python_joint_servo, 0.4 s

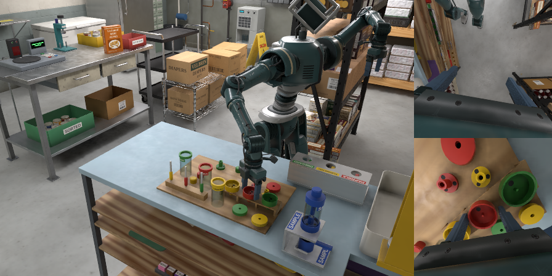R joints 47 86 -71 65 98 -67 78, 330 -667 56, 0 -1 -100, 98 -20 0, 67. L joints -15 124 40 129 -51 84 -126, 304 246 351, 0 0 -100, -1 100 0, 110. Torso joints 484. Base. Camera 1022 -1518 861, -66 59 -47, 66 75 1
right.servo_j([0.826, 1.508, -1.246, 1.136, 1.709, -1.168, 1.363])
right.gripper.move(0.067)
left.servo_j([-0.253, 2.171, 0.694, 2.247, -0.894, 1.474, -2.201])
left.gripper.move(0.110)
torso.move(0.484)
base.move(0.000, 0.000, 0.000)

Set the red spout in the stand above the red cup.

right.gripper.move(0.061)
